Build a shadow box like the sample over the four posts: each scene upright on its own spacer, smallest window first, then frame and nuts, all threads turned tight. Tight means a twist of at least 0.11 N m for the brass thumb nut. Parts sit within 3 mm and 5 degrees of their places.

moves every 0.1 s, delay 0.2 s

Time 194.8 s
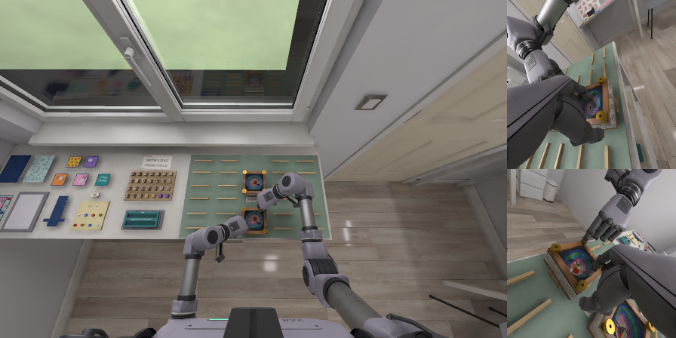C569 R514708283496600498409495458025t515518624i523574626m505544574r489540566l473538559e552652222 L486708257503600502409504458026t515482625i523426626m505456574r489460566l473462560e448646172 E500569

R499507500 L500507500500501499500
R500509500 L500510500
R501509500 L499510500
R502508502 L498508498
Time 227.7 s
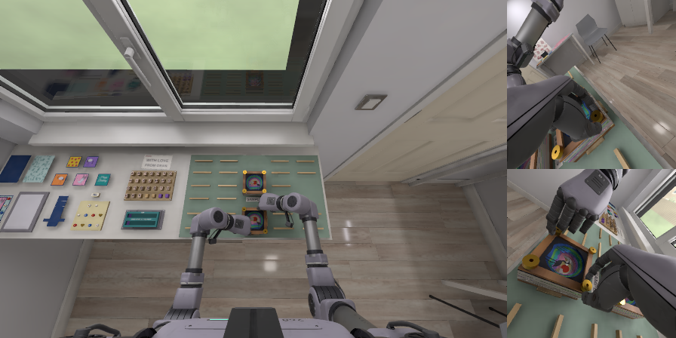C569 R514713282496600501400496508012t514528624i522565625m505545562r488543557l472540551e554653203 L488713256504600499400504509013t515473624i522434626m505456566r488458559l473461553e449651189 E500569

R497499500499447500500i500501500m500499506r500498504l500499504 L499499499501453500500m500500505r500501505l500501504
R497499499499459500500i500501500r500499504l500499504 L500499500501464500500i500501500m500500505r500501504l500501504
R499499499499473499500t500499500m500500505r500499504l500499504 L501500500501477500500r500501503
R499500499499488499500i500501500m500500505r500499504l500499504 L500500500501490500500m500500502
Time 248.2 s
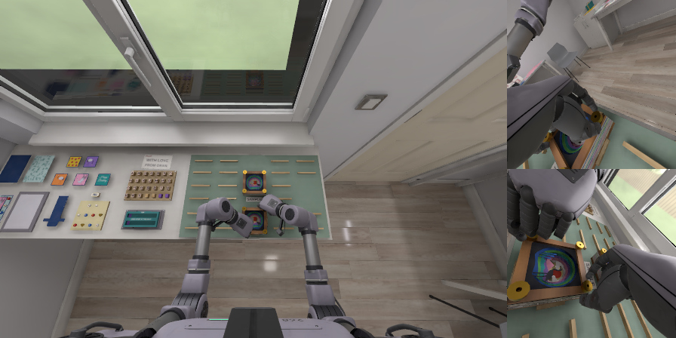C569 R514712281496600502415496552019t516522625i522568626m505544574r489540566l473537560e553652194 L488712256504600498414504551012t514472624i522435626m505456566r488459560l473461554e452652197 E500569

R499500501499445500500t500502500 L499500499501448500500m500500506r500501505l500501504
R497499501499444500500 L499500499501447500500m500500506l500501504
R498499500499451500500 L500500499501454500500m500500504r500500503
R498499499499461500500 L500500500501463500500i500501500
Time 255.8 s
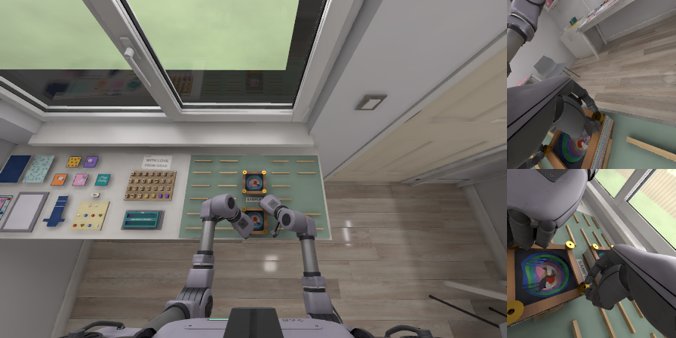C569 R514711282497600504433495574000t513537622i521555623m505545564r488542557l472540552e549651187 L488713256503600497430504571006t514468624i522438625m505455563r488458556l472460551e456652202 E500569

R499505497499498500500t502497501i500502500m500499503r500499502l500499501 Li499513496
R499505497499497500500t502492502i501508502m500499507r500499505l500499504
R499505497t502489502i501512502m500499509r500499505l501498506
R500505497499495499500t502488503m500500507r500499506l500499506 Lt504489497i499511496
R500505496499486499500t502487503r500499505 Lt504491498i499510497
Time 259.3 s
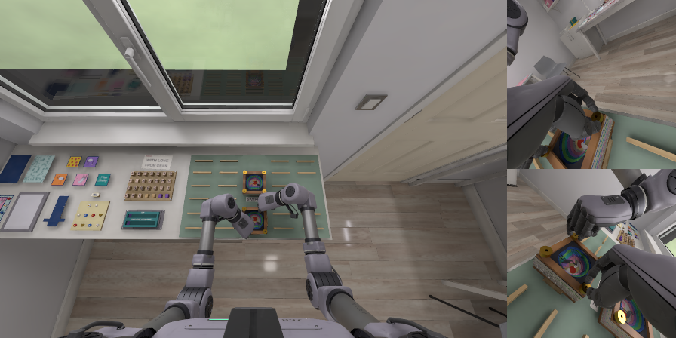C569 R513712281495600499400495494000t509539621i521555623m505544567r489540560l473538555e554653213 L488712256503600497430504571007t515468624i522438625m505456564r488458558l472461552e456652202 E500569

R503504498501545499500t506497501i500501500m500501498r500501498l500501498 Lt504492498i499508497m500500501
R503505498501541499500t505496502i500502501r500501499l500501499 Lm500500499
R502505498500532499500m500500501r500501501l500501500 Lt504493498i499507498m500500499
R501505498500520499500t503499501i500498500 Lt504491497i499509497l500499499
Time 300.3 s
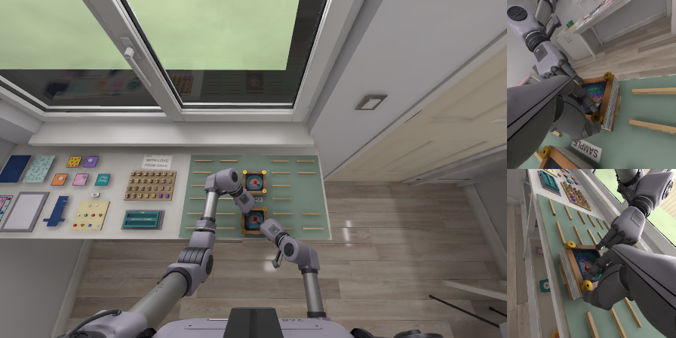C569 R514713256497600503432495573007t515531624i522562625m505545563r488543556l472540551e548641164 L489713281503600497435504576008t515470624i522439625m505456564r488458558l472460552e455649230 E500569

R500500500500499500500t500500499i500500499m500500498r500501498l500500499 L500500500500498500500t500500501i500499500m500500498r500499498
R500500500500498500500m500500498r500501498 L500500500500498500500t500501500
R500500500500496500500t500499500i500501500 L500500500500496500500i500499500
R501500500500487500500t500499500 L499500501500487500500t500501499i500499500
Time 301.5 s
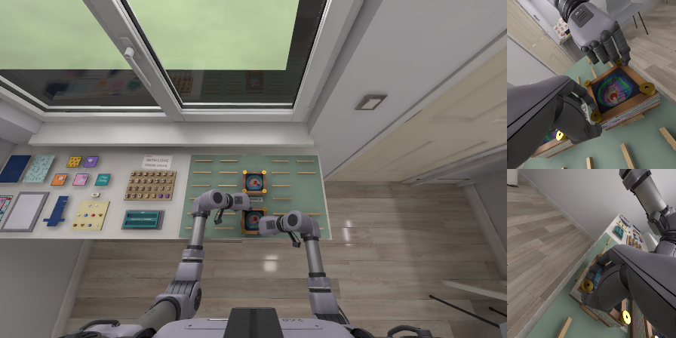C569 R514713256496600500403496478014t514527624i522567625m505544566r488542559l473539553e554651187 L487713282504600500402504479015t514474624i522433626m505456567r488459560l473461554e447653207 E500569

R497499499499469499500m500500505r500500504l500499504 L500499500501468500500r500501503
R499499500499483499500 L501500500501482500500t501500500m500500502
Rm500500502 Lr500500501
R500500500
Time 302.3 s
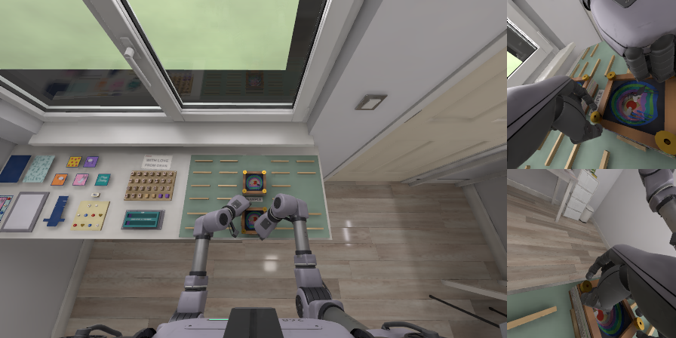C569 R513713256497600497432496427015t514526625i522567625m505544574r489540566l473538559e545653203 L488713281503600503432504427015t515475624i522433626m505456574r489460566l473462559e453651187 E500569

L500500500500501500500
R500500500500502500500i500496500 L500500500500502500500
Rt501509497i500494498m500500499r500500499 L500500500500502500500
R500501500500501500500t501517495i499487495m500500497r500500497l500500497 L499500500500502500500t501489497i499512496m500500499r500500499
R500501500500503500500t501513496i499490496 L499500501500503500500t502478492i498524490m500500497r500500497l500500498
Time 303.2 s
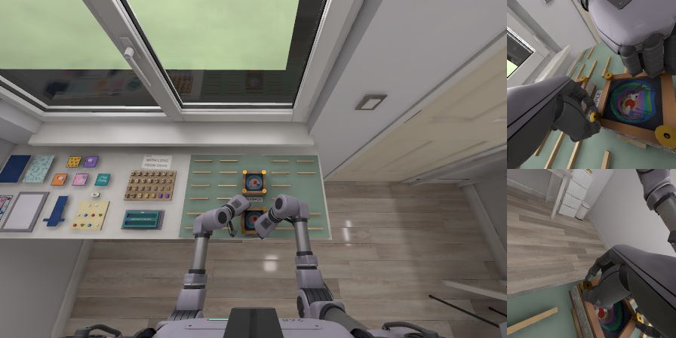C569 R513713256497600497426496433005t514532624i522561624m505544571r489540563l473538556e546653202 L487713281503600503425504434005t514468623i522440625m505456572r489460563l473462557e451651190 E500569

R502500500500543500500t505518494i499483494m500500497l500501498 L500499501500543500500t504484495i499518493m500500497r500500497l500500498
R502500500501545500500t505519494i498481493m500500497r500501497l500501498 L500500501500545500500t503488496i499514495m500500497l500500498
R502500500501545500500t505516495i499484494m500500497l500501498 L501500501499545500500t502491497i499511496m500500497r500499497l500499498
R502500499501544500500t505513496i499486495m500500497r500501498l500501498 L501500501499544500500t501493498i499509497m500500497l500499498
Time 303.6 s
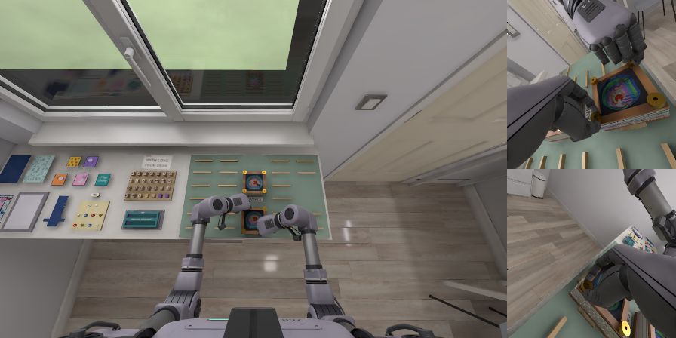C569 R514713256496600498403496478004t513533624i522562625m505544567r489540559l473538554e553652190 L488713282504600502403504478006t515468623i522440625m505456568r489460560l473462555e447653202 E500569

R501500499501544500500t505510497i499489496m500501498r500501499 L501500501499544500500t500494499m500500497r500499498l500499498
R501500499501542500500t504508498i499491497m500501498r500501499l500501499 L501500500499543500500t499492499m500499498r500499499
R501500499501536500500t503507498i499492497r500501499 L501499500499537500500t499490498i499512496r500499499l500499499
R500500499501526500500r500501499 L501499499499526500500r500499499
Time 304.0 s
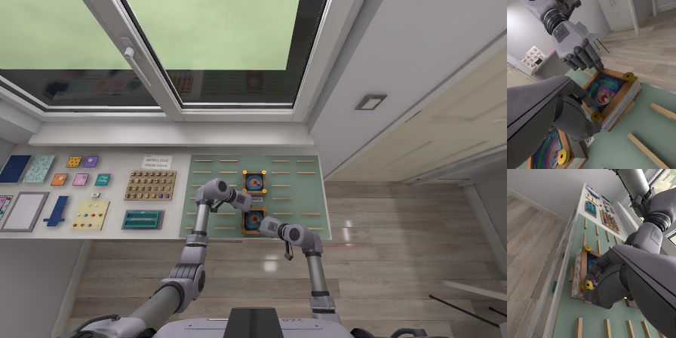C569 R514713256496600501409496541005t514533624i522562625m505544564r488542557l472539551e553646173 L488713282504600499409504540007t516469624i522439625m505456564r488459557l473461552e449652220 E500569

R500500500500514500500t502507498 L501500499500514500500t499491497i499511496r500499499l500499499
R500500500t502509498i499490497 Lt499493498i499509497
Rt503512497i499487496 Lt499494498i500507498
Rt503513496i499486495 Lt499493498i500508498
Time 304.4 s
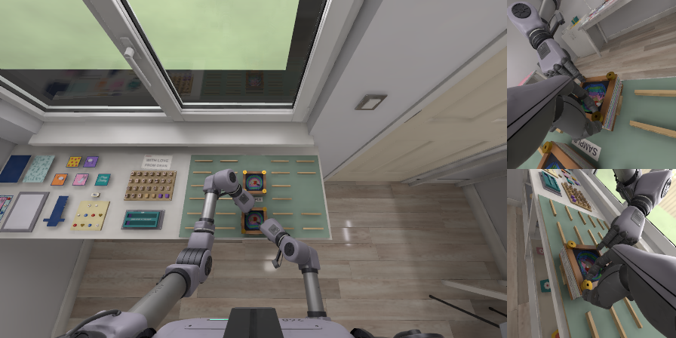C569 R514713256496600503432495573006t515532624i522562625m505545562r488543556l472540551e548641164 L489713282504600497431505573008t516470624i522439625m505455563r488457556l472460551e454650229 E500569

Rt502510497i499490497 Lt499494498i499506498
R500500500500499499500t501503499i500497499 Lt500498499i500502499
R500500500500498499500t500499500i500501500 L500500500500499500500t500501500i500500499
R500500500500497500500 L499500500500498500500i500499500
R500500500500496501500t500499500i500501500 L499500500500496500500t500501500
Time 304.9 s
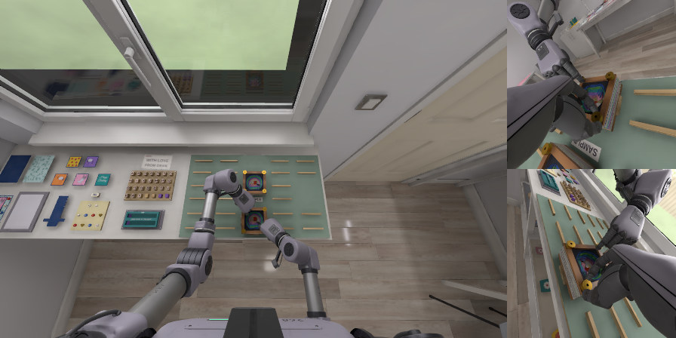C569 R514713256497600503432496573006t515532624i522562625m505545562r488543555l472540551e547641164 L489713281504600497432504573009t516471624i522439625m505455563r488457556l472460551e454650230 E500569

R500500500500488500500t500499500i500501500 L499500501500487500500t500501500i500499500
R500500500500476500500t500497500i500503500 L498500501500476501500t500503500i500497500
R500500501500462500500 L497500500500463500500i500497500
R500500502500452500500m500500501r500500501 L498500500500452500500
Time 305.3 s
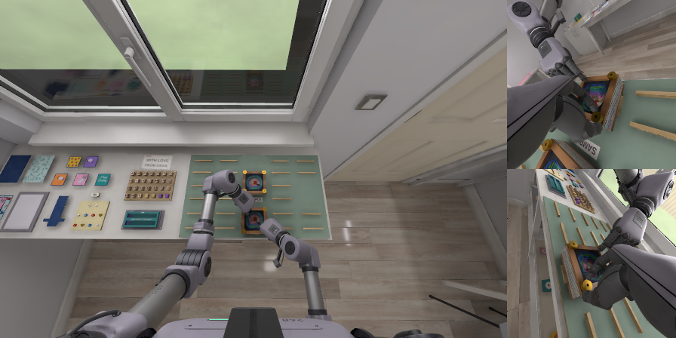C569 R514713256497600503425496566009t515530624i522564625m505545562r488543555l472540551e549643166 L489713282504600497425505566011t516472624i522437625m505455563r488457556l472460551e453650228 E500569

R499500501500446500500t500497500m500499505r500498505l500499504 L497501499500446500500i500498500m500501504r500501503l500501503
R499500501499445500500m500498507r500497506 L498500499501445500500t499500500m500500506r500503506l500501504
R498500501499445500500m500498508r500498507l500499505 L499500498501445500500m500500506r500503507l500501504
R497499501499446500500m500500506r500499505l500499504 L500500499501446499500i500499500m500500506r500501506l500501505
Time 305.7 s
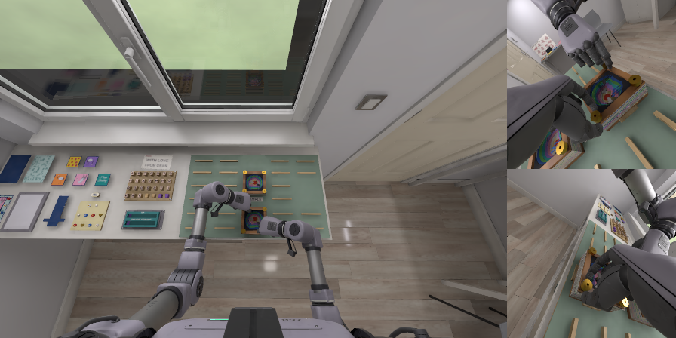C569 R514713256496600501400496508013t515527624i522567625m505545564r488542557l472540552e554649182 L488713282504600499400504508015t516475624i522434626m505456564r488457556l472460551e447653212 E500569

R497499500499456500500i500501500m500501504r500500504l500499504 L500500499501455499500m500501505r500500504l500501504
R498499499498469500500 L500499500501469500500r500500503l500501504
R499500499499482500500m500500502 L501499500501483501500m500500502
Rm500500501 L501500500501494501500
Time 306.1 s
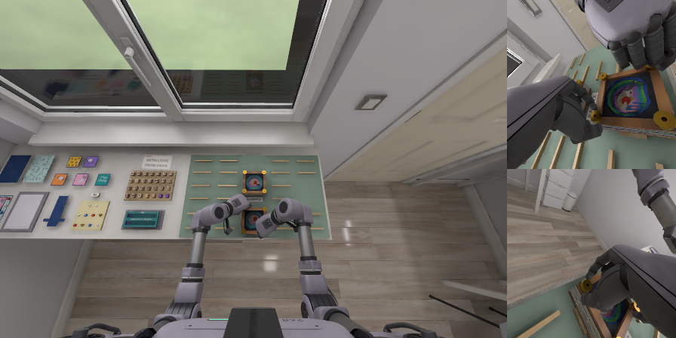C569 R513713256496600498421496439014t515526624i522567625m505543573r489540565l473538558e547653200 L487713282504600502421504439015t515475624i522433625m505456572r489460564l473462557e450652191 E500569

hold
hold
Rt500502500 Lt500499500i500501500
R500500500500501500500t501505500i500497500 L500500500500501500500t500496500i500505500
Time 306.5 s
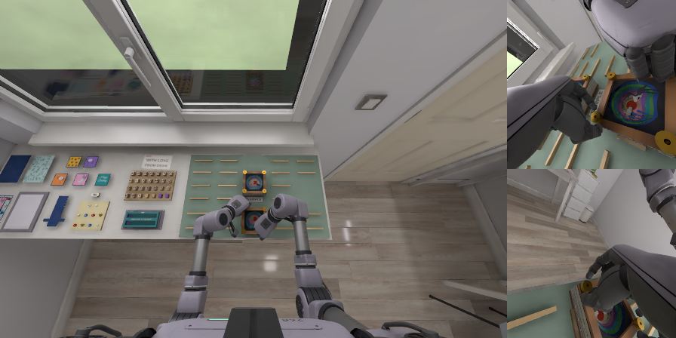C569 R513713256497600497432496427015t515526624i522568625m505544574r489540566l473538559e545653203 L487713282503600503431504427015t515475624i522432625m505456574r489460566l473463560e453651187 E500569

R500500500500502500500 L500500500500502500500
Rt500504500i500497500 L500500500500502500500t500496500i500504500
R500500500500502500500t500502500i500497500 Li500503499
R500500500500503500500t500503499i500497499 L500500500500503500500t501487496i499514495m500500498r500500498l500500498
R500500500500510500500t501515495i499487495m500500498r500500498l500500499 L500500500500510500500t502476491i498525489m500500497r500500497
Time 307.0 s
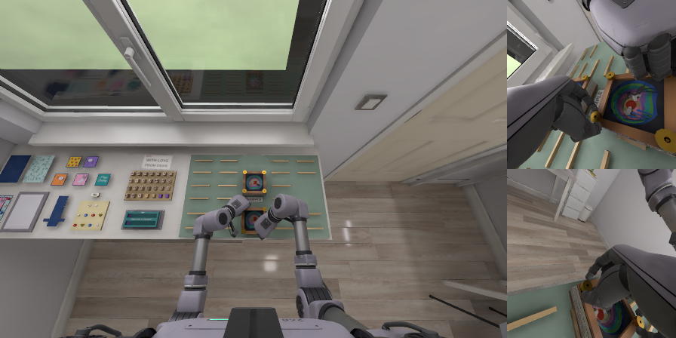C569 R513713256497600497430496428009t515530624i522565625m505544574r489540566l473538559e545653203 L487713282503600503430504429009t515471624i522437626m505456574r489460566l473463560e452651188 E500569

R501500501500519500500t502522492i498481492m500500497r500500497l500500497 L499500500500519500500t503473489i498527487m500500497r500500497l500500497
R502500500500530500500t503524491i498478491m500500497 L500500501500530500500m500500497r500500497
R502500501500539500500t506528488i498474488m500500497r500500497l500500498 L499499503500539500500t504476491i498524489m500500497r500500497l500500498
R502500501500544500500t508529487i498472486m500500497r500500497l500500498 L499499504500544500500t503478492i498522490m500500497r500500497l500500498
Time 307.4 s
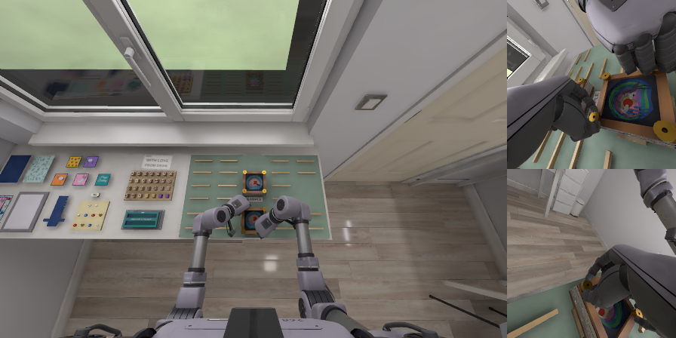C569 R513713256497600497421496439005t513533623i522562624m505544572r489540564l473538558e547653200 L488713281503600503421504439004t515468623i522440625m505456571r489460563l473462557e450652191 E500569

R501499501500544500500t508527488i498474487m500500497l500500498 L500499504500544500500t501480493i498520492m500500497r500500497l500500498
R501499500501544500500t508524490i498477489m500500497r500501497l500500498 L501499504500545500500t500483494i499517493m500500497r500499497l500500498
R502500500501544500500t508522492i498479491m500500497l500501498 L501499504500544500500t499486495i499515494m500500497l500499498
R502500500501544500500t508519493i499482493m500500497r500501497l500501498 L502499503500545500500t497489497i499512496m500500497r500499498l500499498
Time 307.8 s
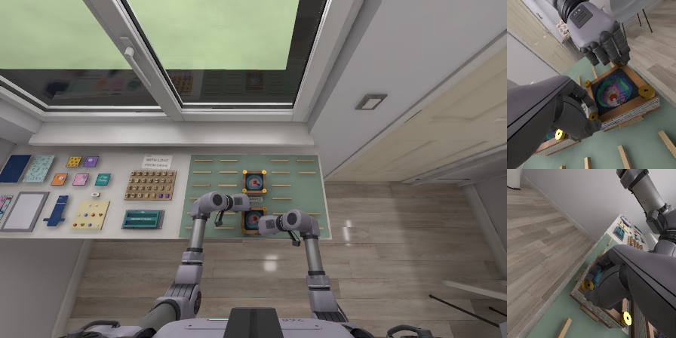C569 R514713256496600499400496495003t511534623i522561624m505544569r489540560l473538555e554651186 L488713281504600501400504495004t517467623i522440625m505456567r489460559l473462555e447653207 E500569

R501500500501543500500t508516494i499484494m500500497l500501498 L504499504500543499500t497491497i500508497r500499499l500499498
R501500500501535500500t507514495i499486494r500501498l500501498 L505499504500536499500m500499498r500499499
R501500500501525500500t506513496i499487495m500501498 L504499503500526500500t497491497r500498499l500499499
R501499501501514499500t506515495i499485494r500501499l500501499 L504498502500514500500t497490497
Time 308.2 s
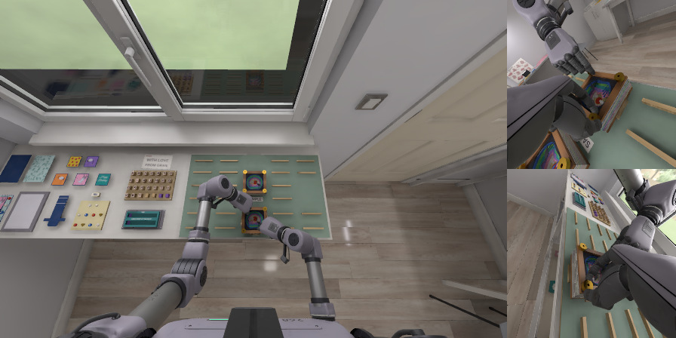C569 R514713256496600502417496555004t513534623i522562624m505544565r488541557l473539552e551644170 L488713281504600498416504555005t517468624i522441624m505456564r488459557l473461552e451651224 E500569

Rt506519493i499482493 L503498502500505500500t496486496i499512496l500499499
Rt506521492i498480492r500501500 L503499502t497485495i499514495
R500500501500500500500t506523491i498479491 Lt497485495
Rt505518494i499483494 Lt497489497i499510497
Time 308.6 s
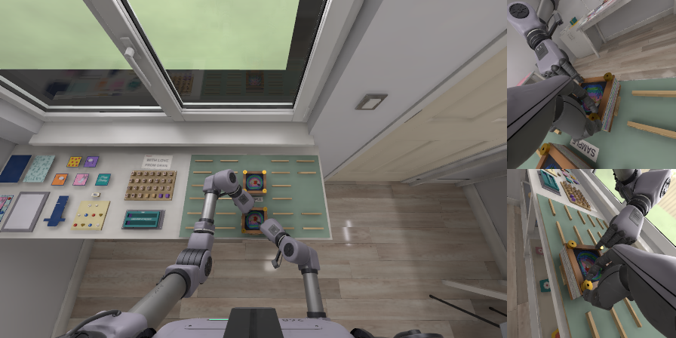C569 R514713256497600503432496573005t514533623i522562624m505545563r488542556l472540551e547641164 L488713281503600497432504573005t517468623i522441624m505455563r488457556l472460551e454650229 E500569

R501500501500499500500t502506498i500495498 Lt499496499i500503499
R501500502500498500500t501500500i500501500r500499500 L504499503500498499500t500501500i500499500
R501500502500498500500t501499500i500501500
R501500501500496500500i500501500 L502499503500496500500t499500500i500499500
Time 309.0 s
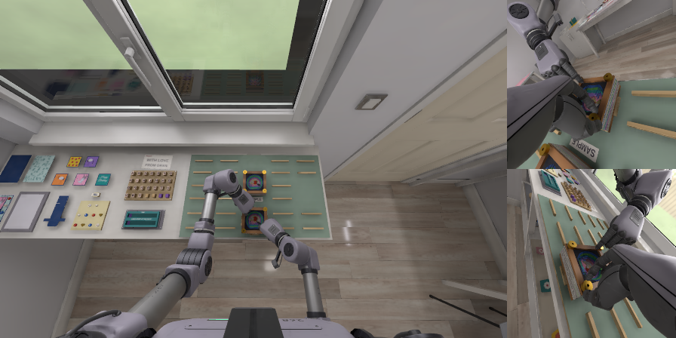C569 R514713256497600503431496572006t513532623i522562624m505545563r488543556l472540551e547641164 L488713281503600497432504573006t518469624i522441625m505455563r488457556l472460551e454650229 E500569

R501500501500487500500t500500499i500501500 L501500502500487500500t499500500
R500500501500476500500t500499500i500502500 L499500502500476500500t499502499i500498499
R500500501500463500500t500499500 L498500501501462500500i500498499
R500500500500452500500 L498500501501452500500
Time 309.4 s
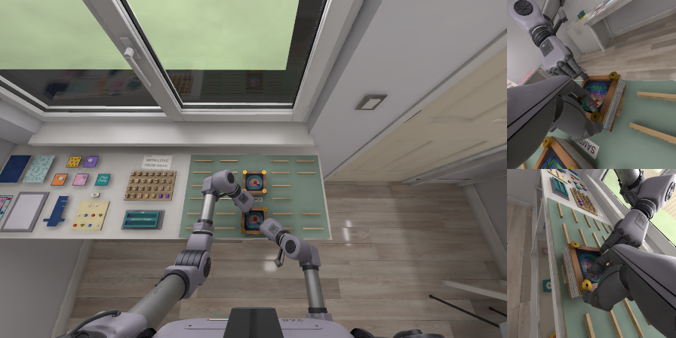C569 R514713256497600503422496562009t514530623i522564625m505545563r488542556l472540551e549643166 L488713282504600497422505563010t518471624i522438625m505455563r488457556l472460551e453650228 E500569

R500500501500445500500t500497500m500499503r500499502l500499502 L497501499500446500500
R499500501499445500500m500499504r500499503l500499503 L498500499500445500500
R498500501499445500500 L498500498501444500500
R498499500499447500500 L499500498501446500500t500500501
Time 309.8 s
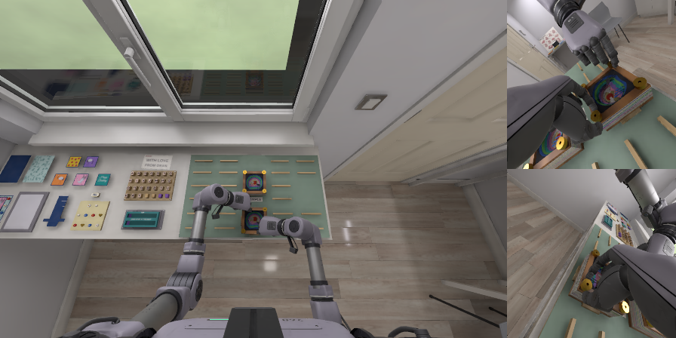C569 R514713256496600501400496497012t514528623i522566625m505544564r488542557l472540552e554649182 L488713282504600500400504498013t517473623i522435625m505455563r488457556l472460551e447653212 E500569

R497499500499455500500 L500500499501456500500i500502500
R498499500499467499500 L501500500501468500500
R499500499499482499500 L501500500501482500500t500499500i500502500
R499500499
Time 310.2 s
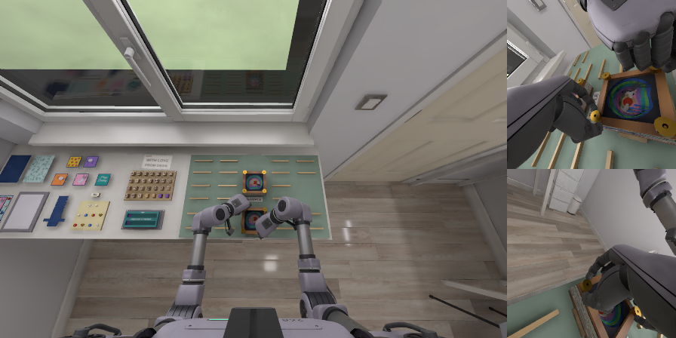C569 R513713256496600498425496434013t514527623i522566625m505544567r488541559l472539554e547653200 L487713282503600502425504435012t517473624i522436625m505455563r488457556l472460551e450652192 E500569

Rm500500501r500500502l500499501
Rt501499501i500501501m500500504r500499504l500499503
Ri500502501m500500507r500499507l500499506 Lt498500501i500499501m500501512r501503510l501502509
Rt501503501i500498501m500500506 Lt498497501i500502501
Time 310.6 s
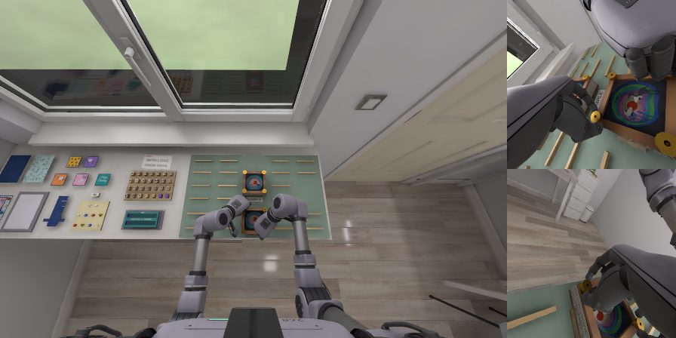C569 R513713256497600497432496427013t514527623i522565625m505544567r488541560l473539554e544652203 L487713282503600503432505427011t517472624i522436625m505455563r488457556l472460551e453651188 E500569

R500500500500501500500t501505500i500496500 L500500500500501500500t499496499i500503499m500500509
R500500500500502500500t500502500i500498500 L500500500500502500500t501482494i499517494m500499500r500500501l500499500
R500500500500502500500t501511497i499489497m500500499r500500499l500500499 L499500500500502500500t500498500i500501500m500500501r500500501l500500501
R500500499500502500500t502520493i499480492m500500497r500500497l500500497 L500500500500502500500t500495499i499505499m500501500l500501500
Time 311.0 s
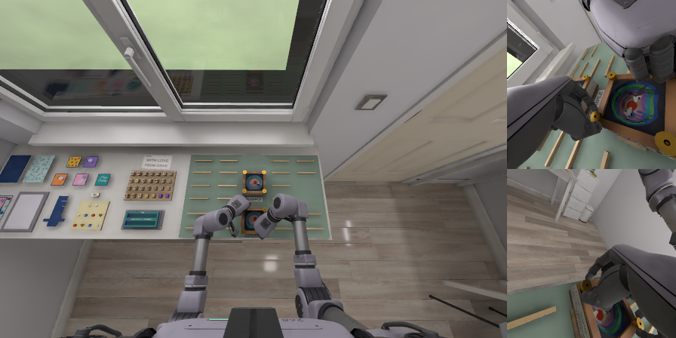C569 R513713256497600497431496428009t515529624i522564626m505544574r489540566l473538560e544652203 L488713282503600503431505428008t516470624i522437625m505456574r489460565l473462559e453651188 E500569

R500500498500503500500t502525491i498476490 L500500501500503500500t502486496i499515495m500500498r500500498l500500499
R501500499500510500500t503522492i498479491m500500497r500500497l500500498 L500500500500510500500t502477491i498523490m500500497l500500497
R501500500500519500500m500500497r500500497l500500498 L500500500500519500500t502481493i498519492m500500497r500500497
R502500500500530500500t506519494i499482493m500500497l500500498 L500500501500530500500t502484495i499516494m500500497r500500497l500500498
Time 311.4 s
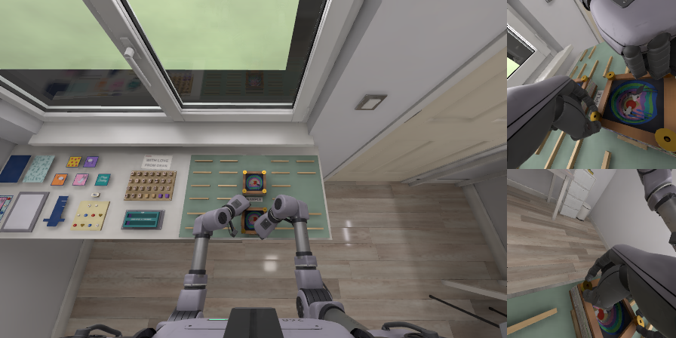C569 R513713256497600497428496431005t513532624i522561625m505544571r489540563l473538557e545653202 L488713282503600503428505431006t515468624i522439625m505456572r489460564l473462558e452651189 E500569

R502500500500538500500t507516495i499485494m500500497r500500497l500500498 L500500501500539500500t502486496i499515495m500500497l500500498
R502500500500543500500t507513496i499487495m500500497l500500498 L500500501500543500500t501487496i499513495m500500497r500500497l500500498
R502500500501544500500t507510497i499489496m500500497r500501497l500501498 L500500501499543500500t499489497i499512496m500500497r500500497l500500498
R502500500501544500500t507508498i499491497m500500497r500501497l500501498 L501499502500544500500t498491498i499510497m500500497l500499498
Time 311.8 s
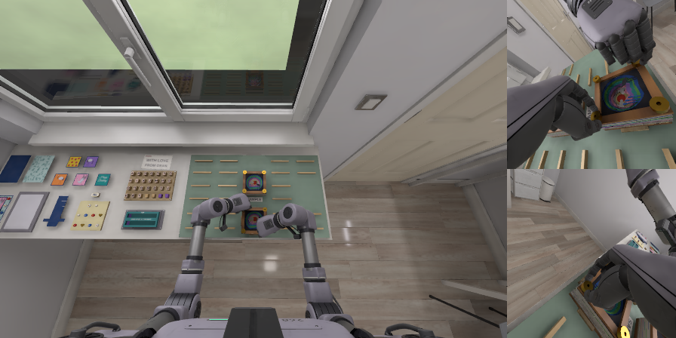C569 R513713256496600498405496471004t511533623i522561625m505544567r489540560l473538555e551652193 L488713282504600502404505471006t517468624i522438626m505456569r489460561l473462555e448653199 E500569

R502500500501544500500t508507498i499492497m500500497l500501498 L502499503500544500500t498493498i499509497m500500497r500499497l500499498
R502500499501545500500i499491497m500501498r500501498l500501498 L502499503500545500500m500500497l500499498
R501500501501544500500t504510497i499489496 L503499504500544500500t496494498i499506498m500499498
R502500503501535500500t502515495i499484494r500501500 L504499504500535500500t496495499i500504499r500498499l500499499
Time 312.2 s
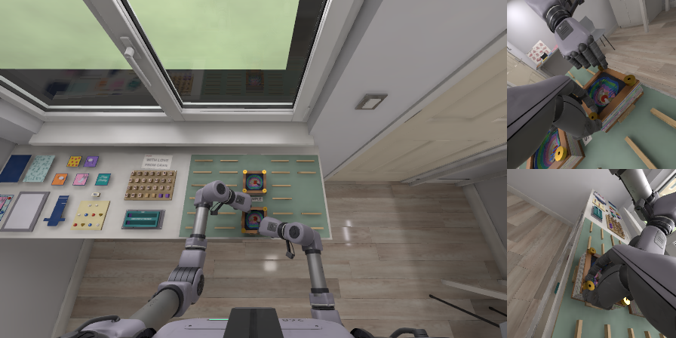C569 R514713255496600500406496534005t515532624i522561625m505544564r488541557l472539552e554648177 L488713281504600499406504534004t518467624i522440625m505456565r488459557l473461553e448653216 E500569

R502500503501526499500t500518494i498481492r500501500 L504499503500526500500r500499500
R502500503502514499500t501519493i499480491 L504499502500514500500t498493498i500506498r500499500
Ri499482492 Lt498494498i500504498
R503500504501500499500t503517494i499485494 Lt497496499i500503499m500500501r500500501l500500501
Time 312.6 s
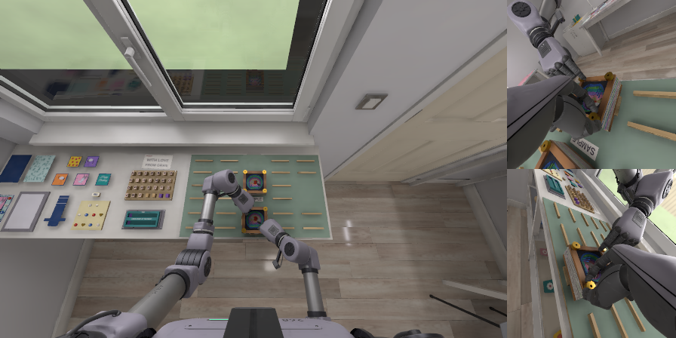C569 R513713254496600502431496572002t516534623i522559624m505545563r488543556l472540551e548641164 L488713281504600497431505572006t517468624i522440625m505455563r488458556l472460551e453650229 E500569

Rt503515495i499487495 Lm500500503r500501502
Rt502513496i499489496 Lt497493498i500506498l500500502
Rt501509497i499492497 Lt497489497i499509497m500500501l500500501
Rt501503499i500497499 L504500502500500500500t497490497m500500498r500499499l500500499
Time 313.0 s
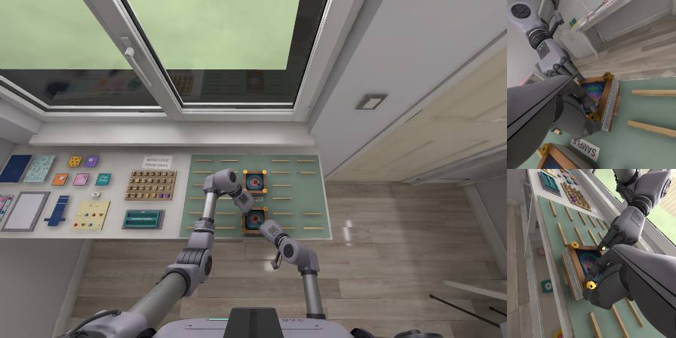C569 R513713255496600503432495573003t515534623i522559624m505545563r488543556l472540551e547641163 L488713281503600497432505573006t517468624i522439625m505455565r488458558l472460552e454650230 E500569

R503500503501498499500t500500499i500500499 Li499508498r500499498
R502500502500497499500t500499500i500501500 Lt497491497m500500498
R501501500500495499500 Li499507498l500499499
R501501499500486500500 Lt497493498i500505498
R502500500500475500500t499498500i500502500 Lt497495499i500503499
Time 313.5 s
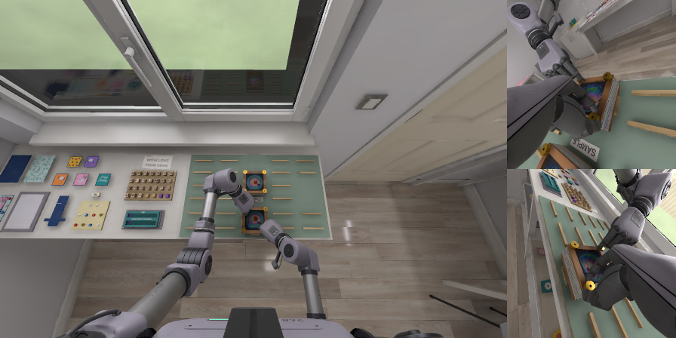C569 R513712255496600503431495572006t516532623i522561624m505545563r488543556l472540551e547641164 L488713281503600497432505574005t516468624i522440625m505455564r488457556l472460552e454650230 E500569

R502500502500462500500t499497500i500503500 Lt497497499i500503499m500500502r500500501l500501501
R501500502500451500500t500497500 Lt496495499i500504499r500501502l500501502
R500500502500446500500t500499500i500501500
R499500502500444500500t500498500m500499504r500499503l500499503 Lt498494498
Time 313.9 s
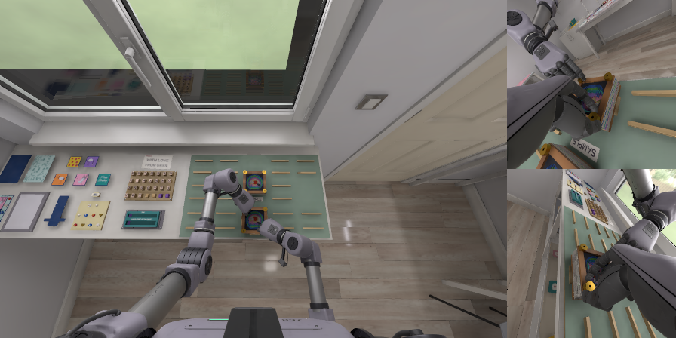C569 R513713254496600502411495545009t515530623i522563625m505545563r488543556l472540551e552645171 L488713281503600497432505574006t516468624i522439625m505455564r488457556l472460551e454650230 E500569

R499500501499444500500t500498501i500501501m500500506r500498506l500498505 Lt501495499i500504499
R498499501499446500500t500498501i500502501m500500506r500498506l500498505 Lt502496499i500503499m500501501r500500501
R498499500499455500500m500499505r500499504 Lt502497499i500502499m500501502r500500502l500501501
R498499499498467500500t500499500i500501500m500499504r500499503l500500502 Lm500501503l500501502
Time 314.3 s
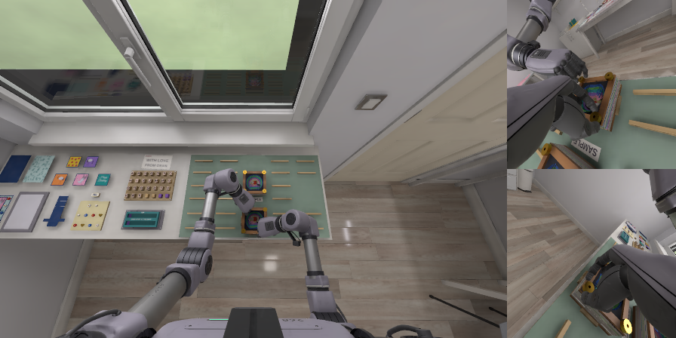C569 R513713255496600499405496469012t515527624i522565625m505544567r488542559l473539554e551652190 L489713282503600497433505574007t513469624i522439625m505455565r488458558l472460553e454650230 E500569

R499499499499482500500i500501500r500500503l500500502 Lt501496499i500504499m500500502
R499499500499493500500m500500502r500500502 Lt502491498i500507498
Lt502486496i499512496m500499498r500500499l500500499
Lt502484495i499513495m500500497r500499498l500499498
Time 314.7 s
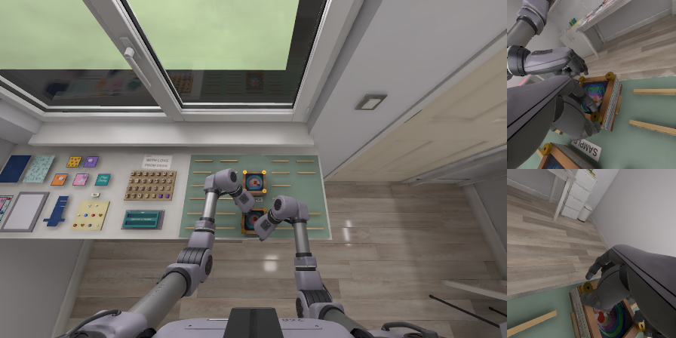C569 R512713255497600497431496428014t515525624i522566625m505543572r489540564l473538558e544652201 L489713282503600497432504573007t514469624i522438625m505457568r488458560l473461555e454650230 E500569

Ri500499500m500500501r500500501l500500501 Lt502486496i499512496m500500497r500499497
R500500500500501500500i500495500 Lt503488497i499511497m500500497l500499498
Lm500499498r500500498l500499498
R500500500500502500500t500505499i500497499 Lt503489497i499509497m500499498
